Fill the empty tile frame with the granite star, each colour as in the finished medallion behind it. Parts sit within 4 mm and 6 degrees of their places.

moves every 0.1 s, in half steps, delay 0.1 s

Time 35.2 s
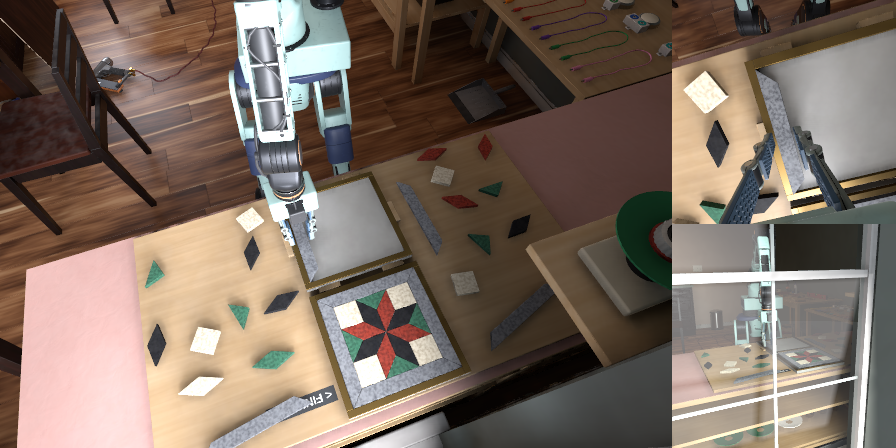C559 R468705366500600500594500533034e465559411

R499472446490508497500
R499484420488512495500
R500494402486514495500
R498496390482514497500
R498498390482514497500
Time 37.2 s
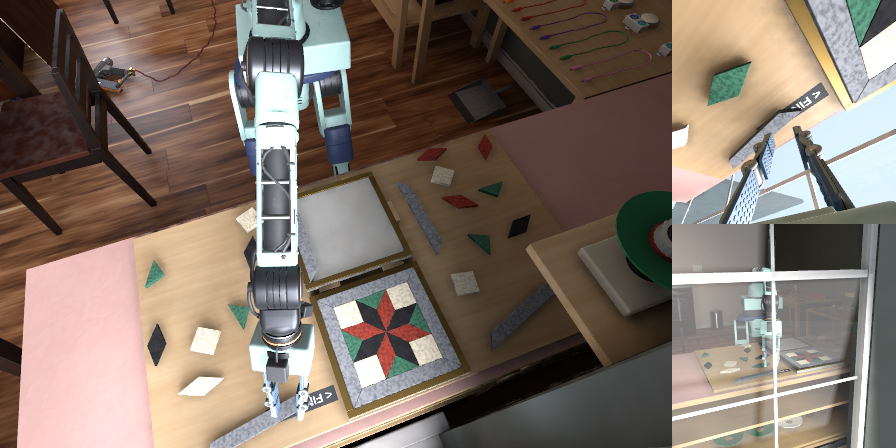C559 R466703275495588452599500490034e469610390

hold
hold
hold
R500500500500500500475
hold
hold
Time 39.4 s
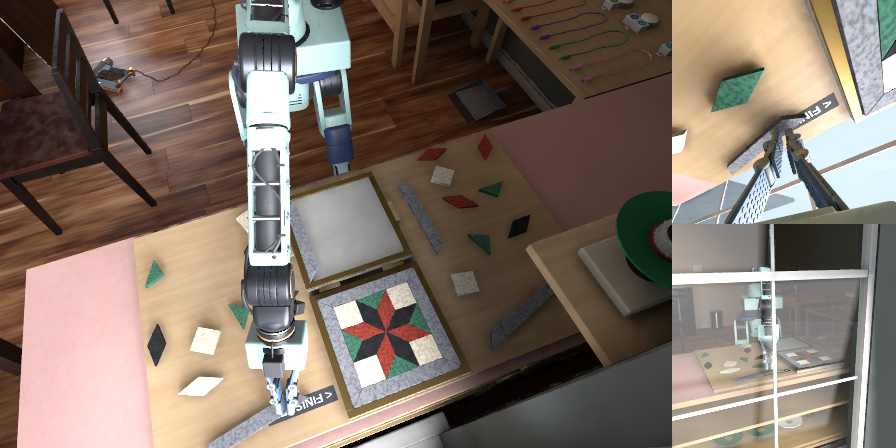C559 R464708277499587451600500498009e466608390

R480512525502482500500
R493512522504488500500
R505512520504494500500
R519512523
R530512530
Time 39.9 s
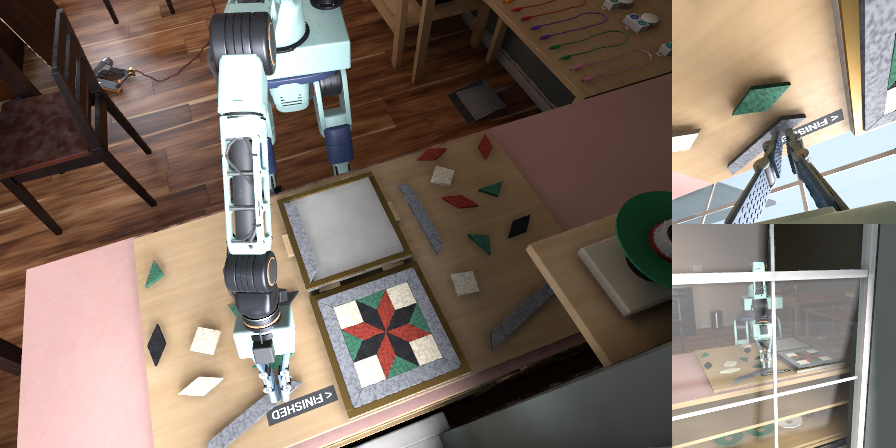C559 R461707283505587451599500510009e459599391

R538512532
R540512534
R534512532
R529512526
R515512521504496500500
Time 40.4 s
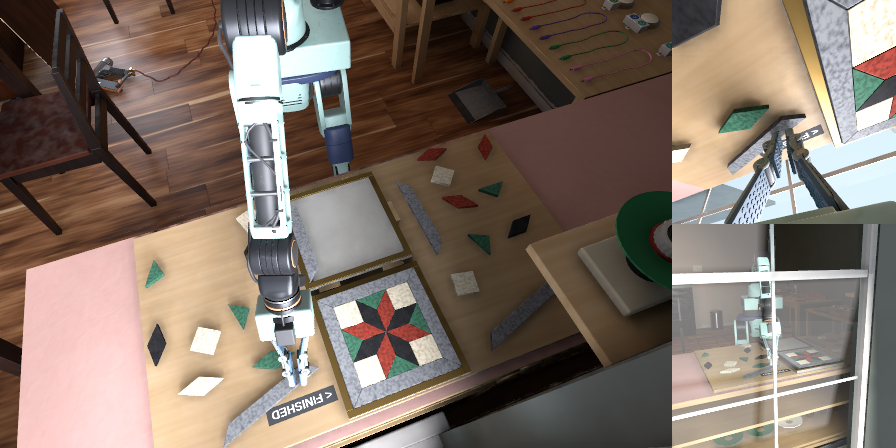C559 R470707290505587451599500510009e464592393

R501512520504492500500
R491512521504488500500
R485512519502486500500
R487504515502488500500
R493490510
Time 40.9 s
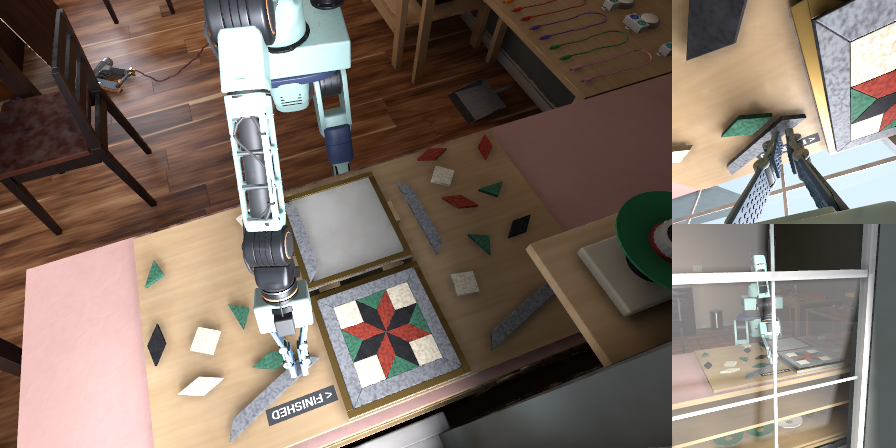C559 R469707294509587451598500519009e460589394

R498480500502504500500
R496480494498516500500
R490490491496524500500
R487496487496530500500
R485496485496534500500
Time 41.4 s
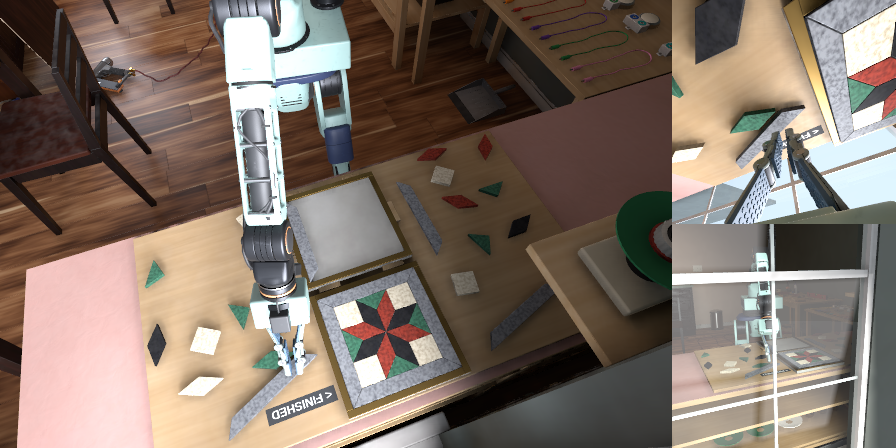C559 R467704293504587450600500507009e462586395

R487498485496534500500
R487498485496534502500
R485498485496534502500
R487498485496534502500
R485500487496534502500
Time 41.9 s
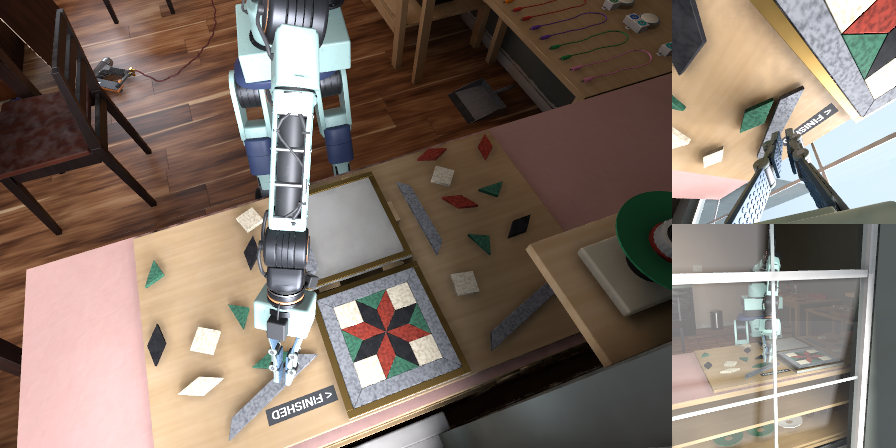C559 R463704289487585449597500475009e479591396

R487500485496534502500
R485500485496534502500
R487500485496534504500
R487500487496532504500
R489500487496530504500
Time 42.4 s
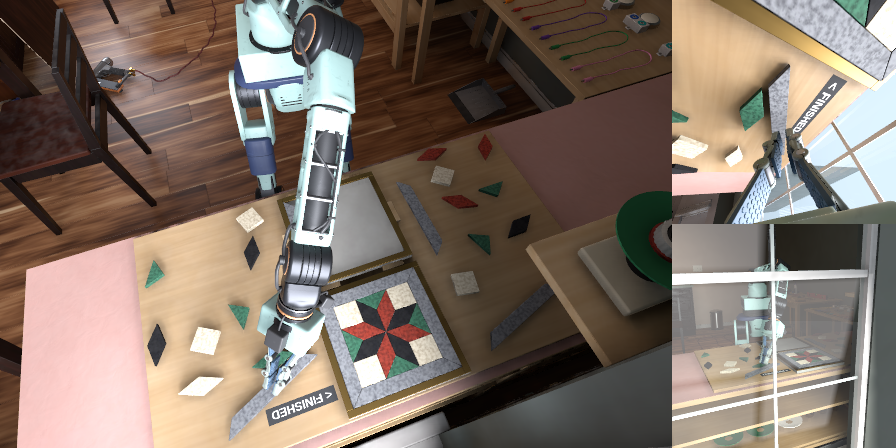C559 R459704285469583453584500445009e490604397

R489500489496526502500
R490502493496518502500
R492504496498512502500
hold
R500502498500502500500
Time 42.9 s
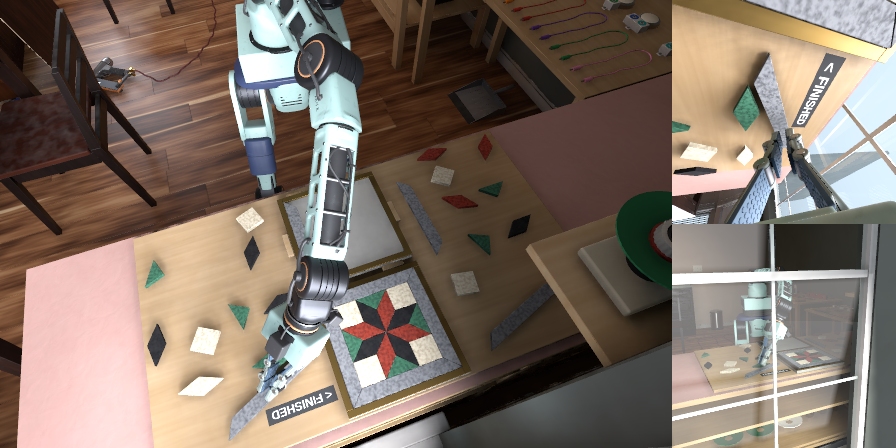C559 R457704283459581458572500431009e490616396

R500500500
hold
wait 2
R500500500500500500528
hold
hold
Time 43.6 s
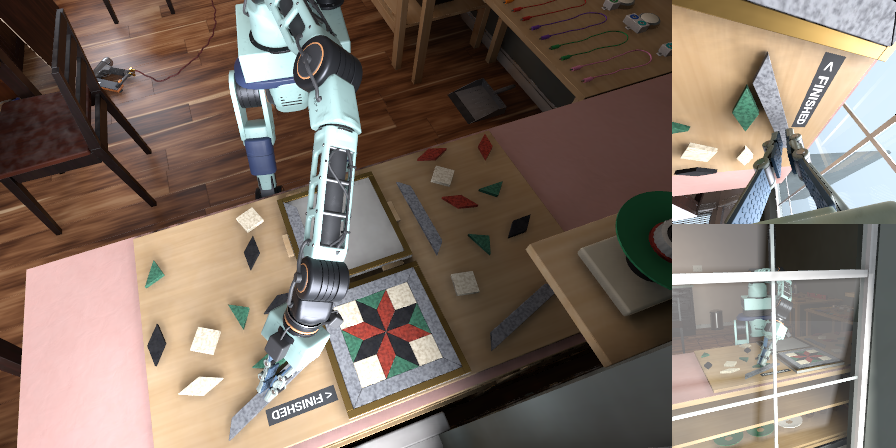C559 R457704283459581458572500430009e490616395

hold
hold
hold
R498502500500502500500
R494508502500506500500
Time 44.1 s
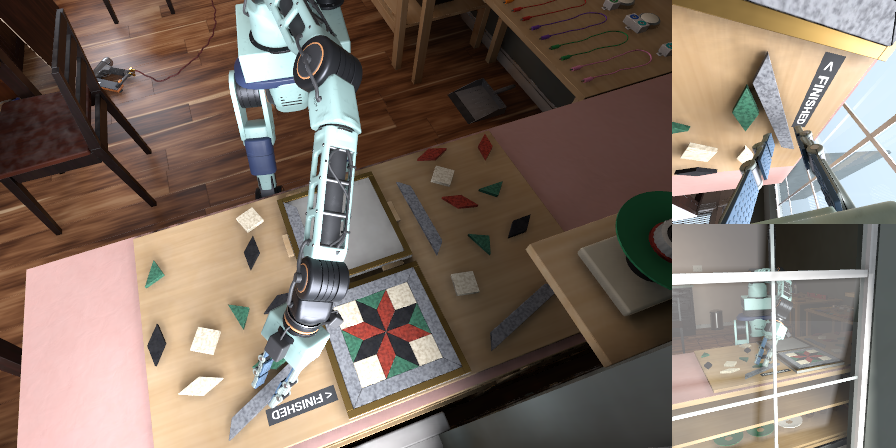C559 R457704283459581458572500430037e490616395

R492516502
R496522498500502500500
R500520500
R500514500
R500506500
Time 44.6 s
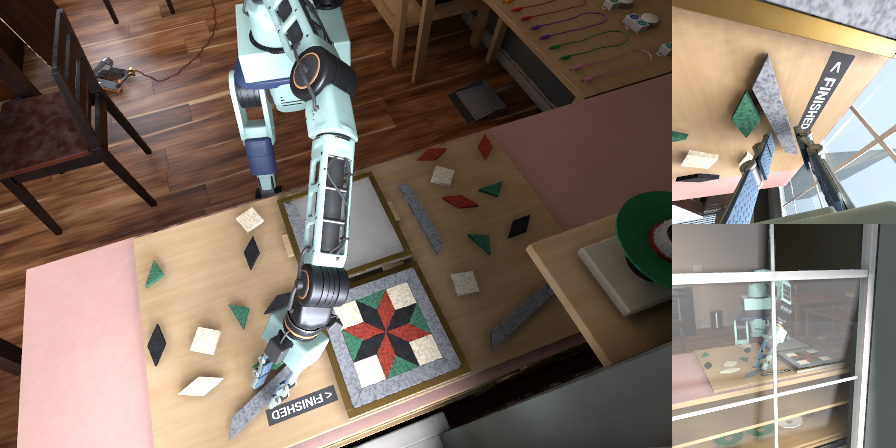C559 R455708283458581460569500428037e488621395

hold
hold
hold
R500500500500500500481
hold
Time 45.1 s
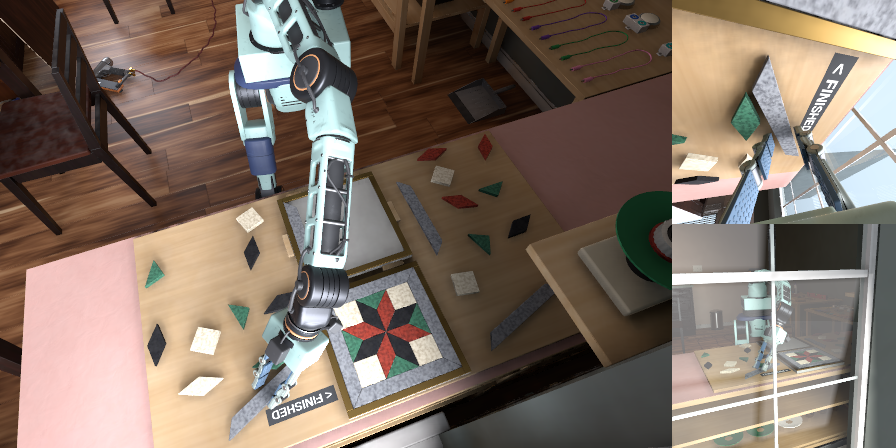C559 R455709283458581459570500428037e488622395

hold
R500500500
hold
hold
R500496500
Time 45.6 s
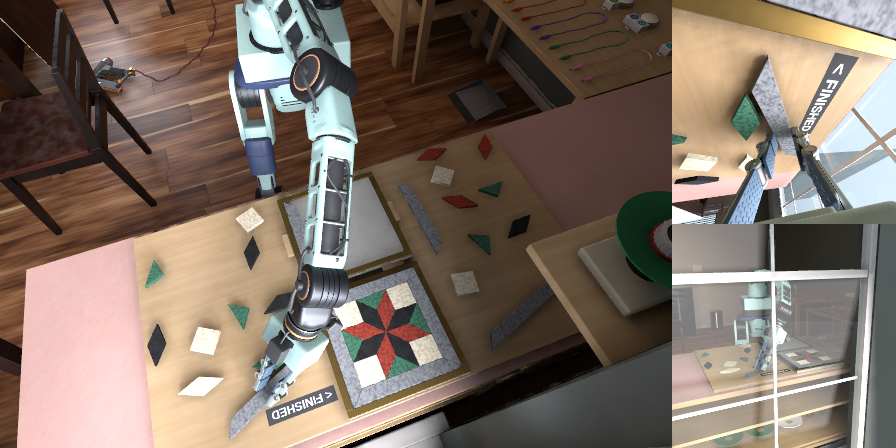C559 R455709283458581459570500428026e488622395

R500482500
R504466502500502500500
R511452517500506500500
R522450535500510500500e555452525
R539462558500512500500
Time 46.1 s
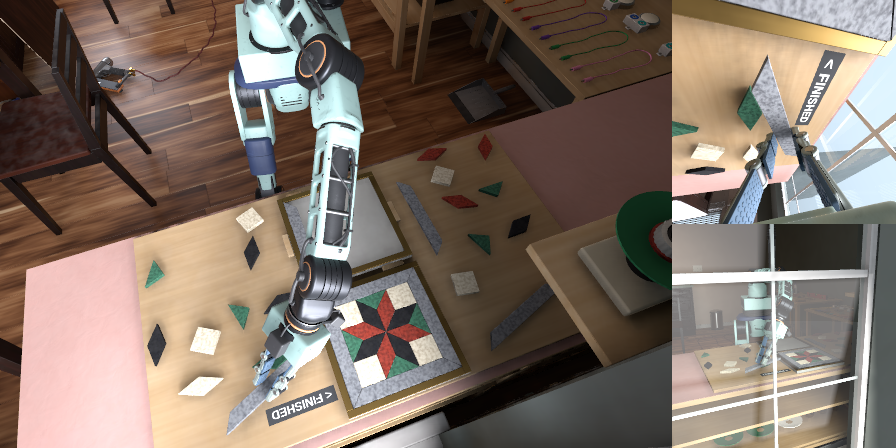C559 R457702286457581460568500426026e491616396

R551478579500514502500
R555492587500516502500
R557496588502518500500
R555500587502518500500
R555500589502516500500
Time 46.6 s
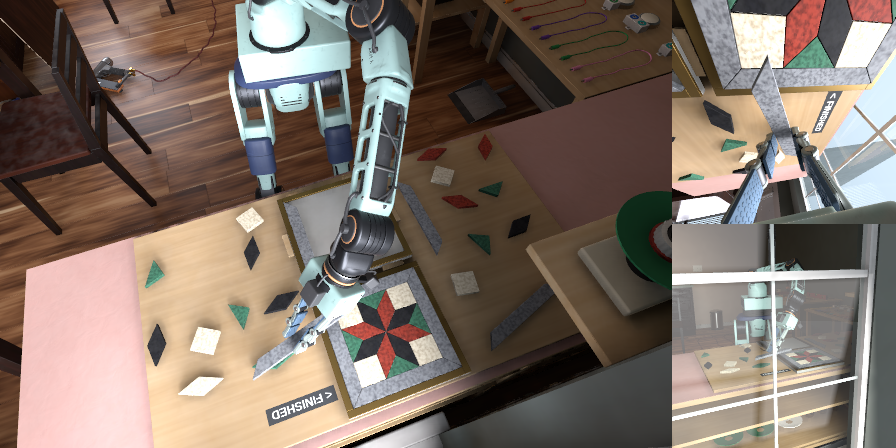C559 R471697307452581466557500418026e512604410

R557500590500516500500
R557500588500516500500
R557502588502516502500
R557500588502516500500
R557500590502516500500
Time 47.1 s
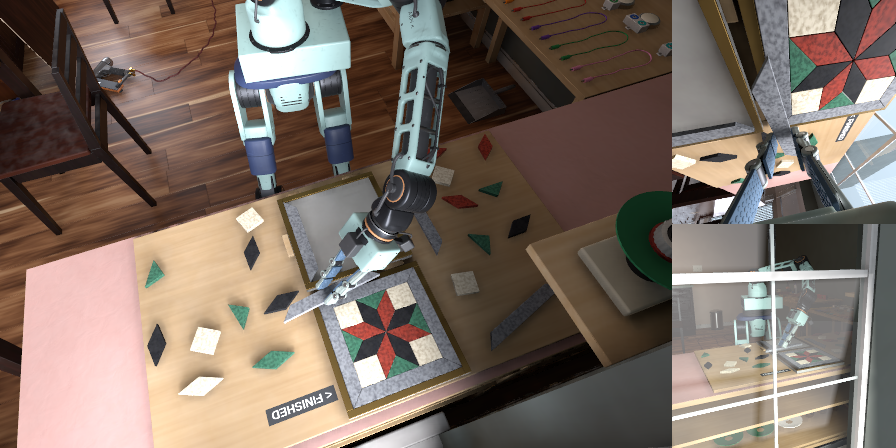C559 R487697331447581474544500410026e528600427

R555502585502516500500
R548508575502514500500
R537510556500510500500
R520514533500506500500
R507516512
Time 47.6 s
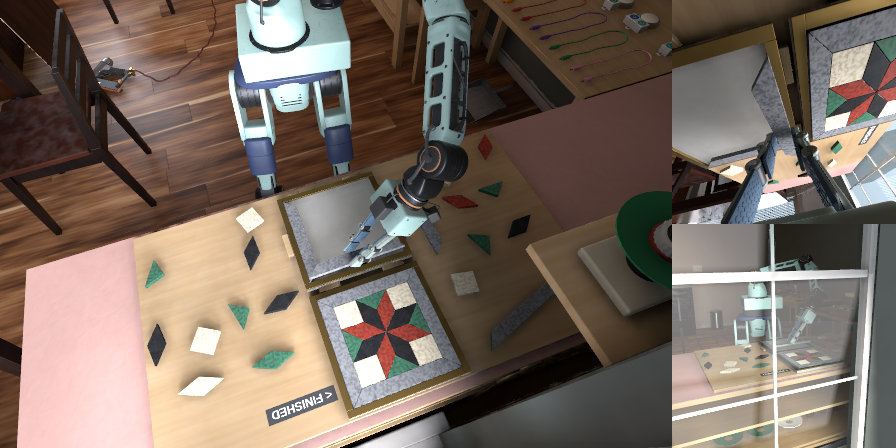C559 R500699351445581480534499406026e537599442

R502512502
hold
hold
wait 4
R498500498
R496502496
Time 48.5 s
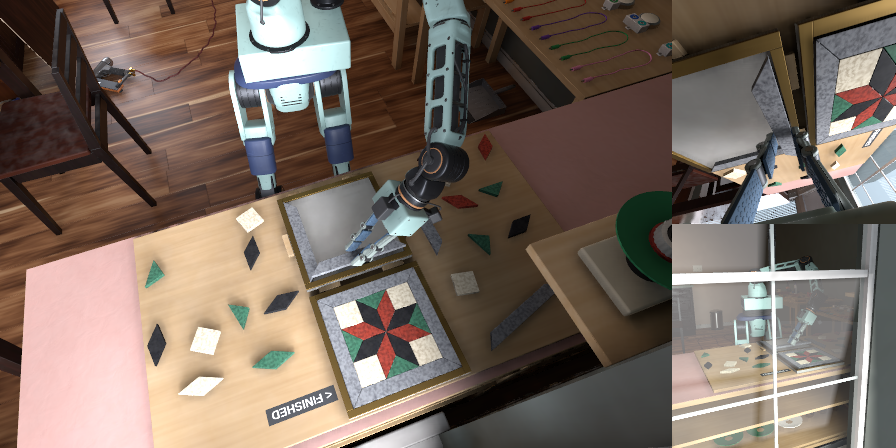C559 R500701352445581480533500406026e537600443

R496504498500500502500
R498504500
R500504500
R500504500
R500506500
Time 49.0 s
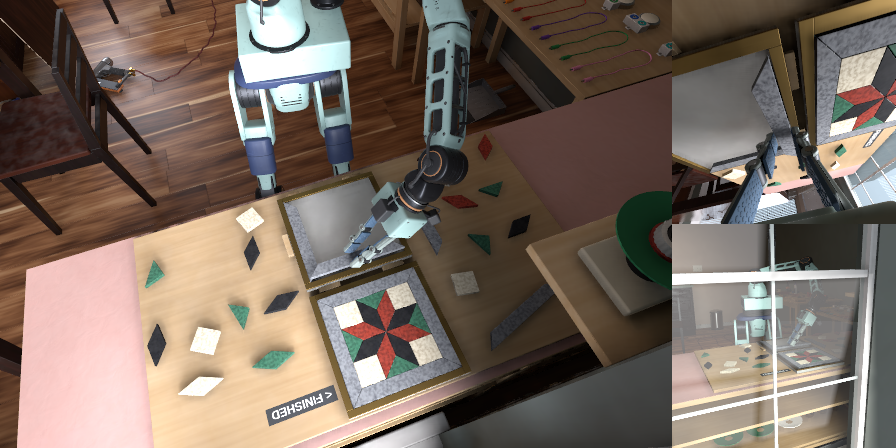C559 R499702351444580480533500406026e537601442

R500508500
R500510500
R500510500
R500508500
R500504498
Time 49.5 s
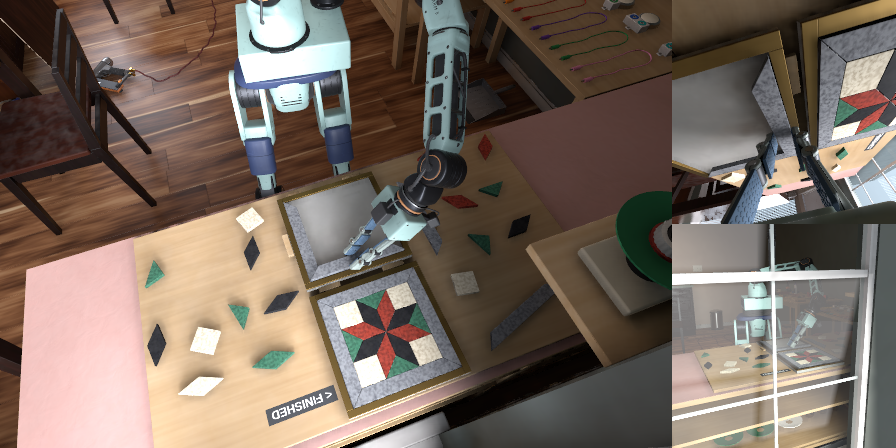C559 R499705351444580480533500406026e537603442

hold
R498500498
hold
hold
hold
R500500500500500500533
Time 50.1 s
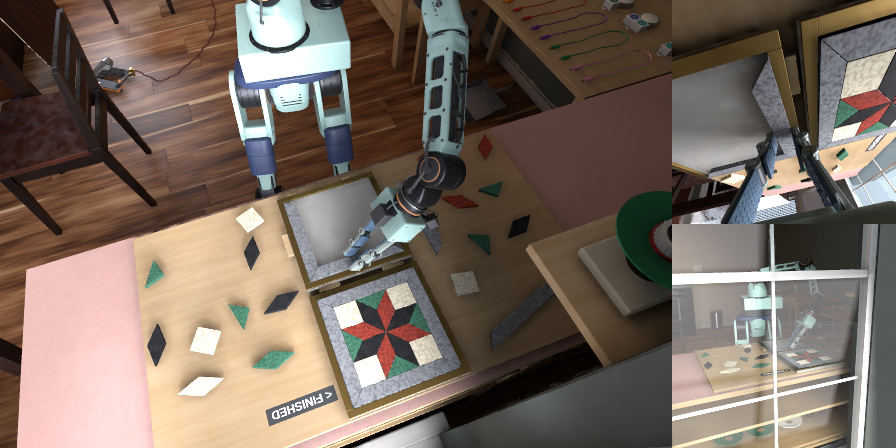C559 R499705351444580480533500406026e537604441

hold
hold
hold
hold
hold
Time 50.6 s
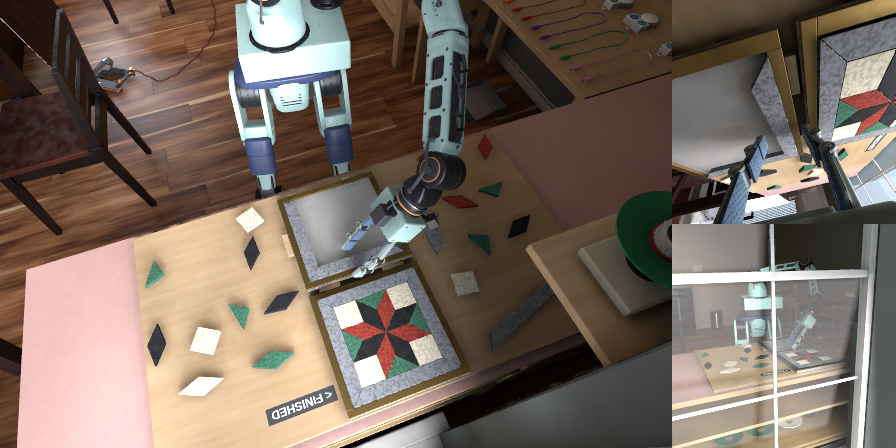C559 R499705351444580480533500406059e537604441

R502494500500498500500e504500508
R504482500500494498500
R510478499500490496500
R522478493502482494500
R535484492504474492500
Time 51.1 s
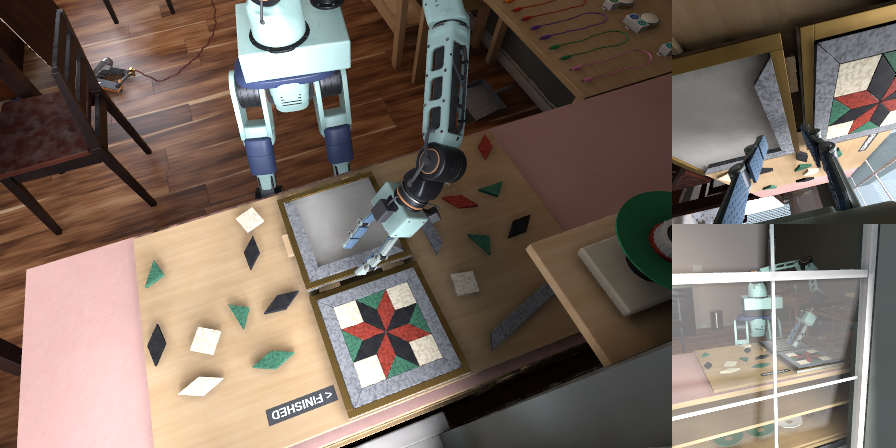C559 R501702350447582477539500408059e537601443

R547488489504470492500
R551492487504468492500
R555498487507466490500
R553498487507466490500
R553500487507468490500
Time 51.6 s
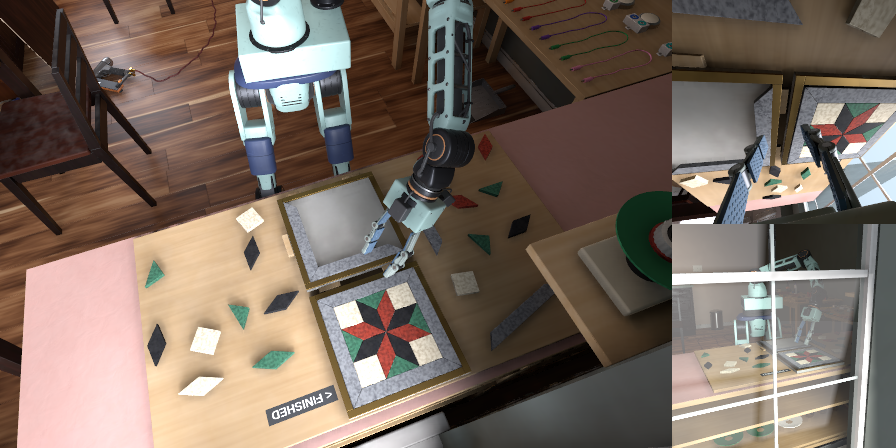C559 R514699347462587468564500424059e535591444

R553500489508468492500
R553500489510466493500
R553500487508466492500
R551500487508466492500
R553500489510468495500
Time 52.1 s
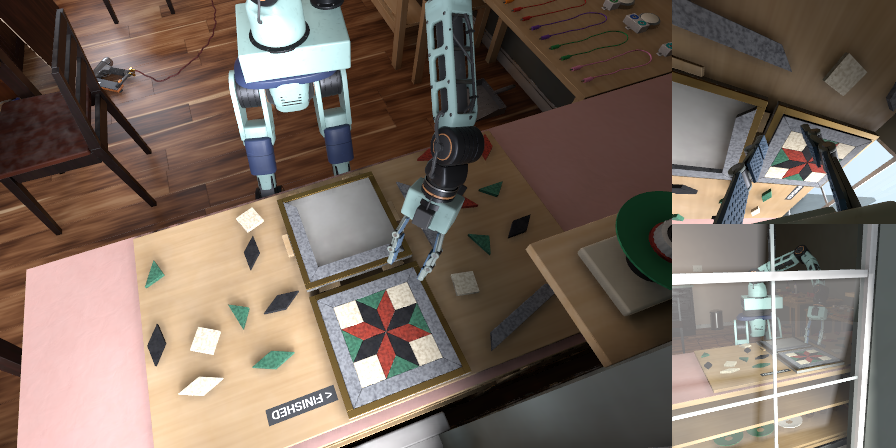C559 R529700344479592466585500448059e530584439

R553500489510468495500
R553500489510466495500
R553500487510466495500
R553500489510468497500
R553502489512466499500
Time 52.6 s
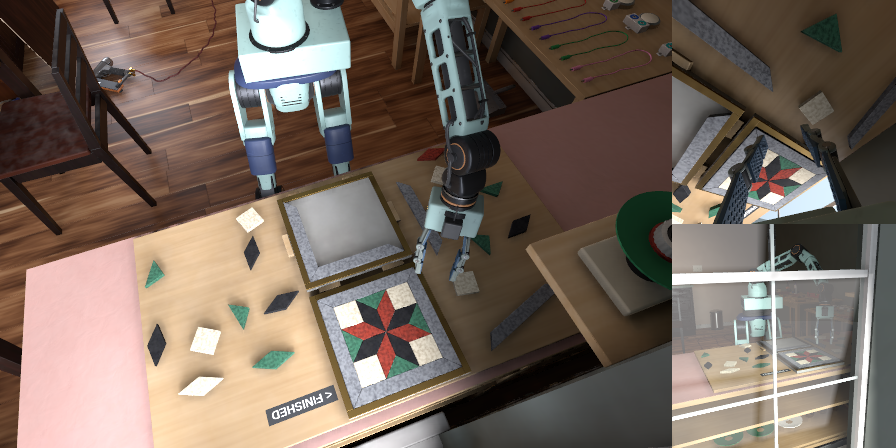C559 R543700340493595471597500477059e524582430

R553504489512466499500
R551506489510468499500
R547510491510470499500
R537514492508474498500
R522516493506482498500
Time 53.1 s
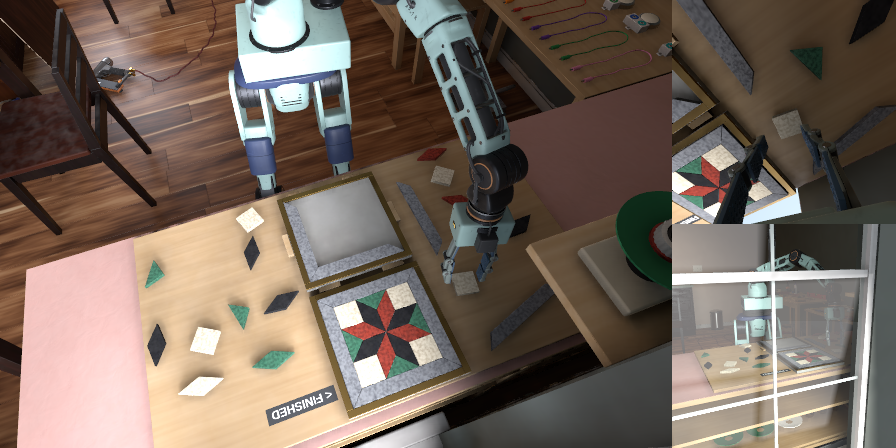C559 R557701337501598481600501507059e520590421

R510516499504490498500
R502512500
hold
R500502500
hold
hold
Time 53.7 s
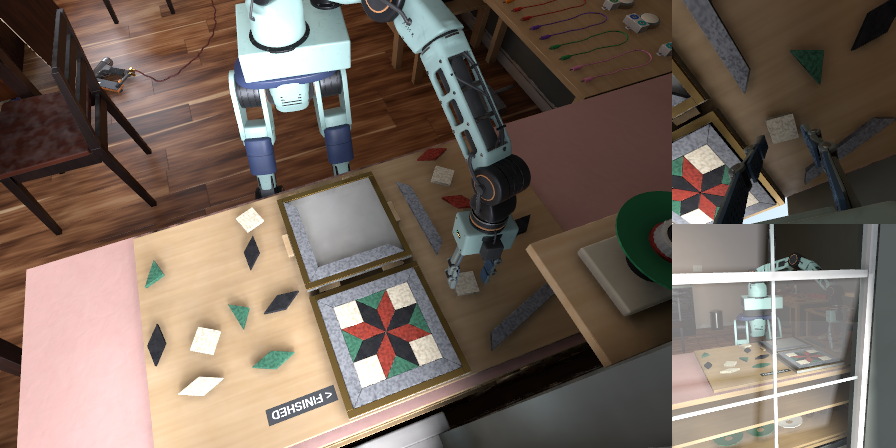C559 R559704337503599483599500514059e519595418

hold
R500504500
R500510500
R500518500
R500524500
R500518500
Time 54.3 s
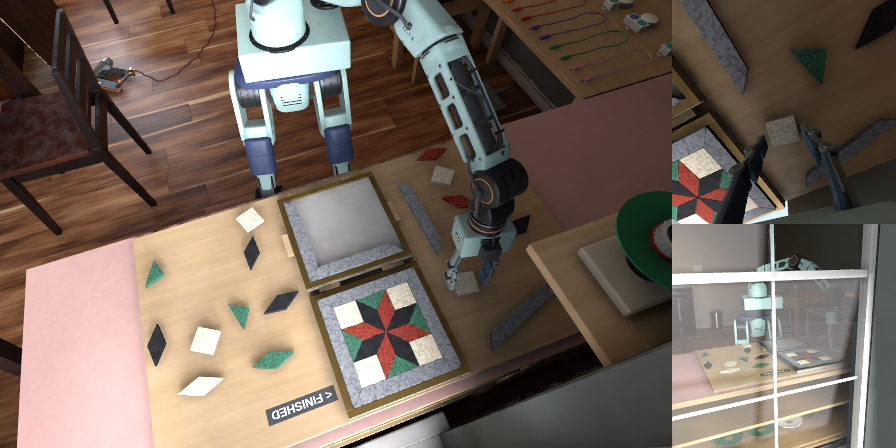C559 R559707337503599483599500513059e519597417

R500508500
R500504500
hold
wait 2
R500500500500500500480
hold
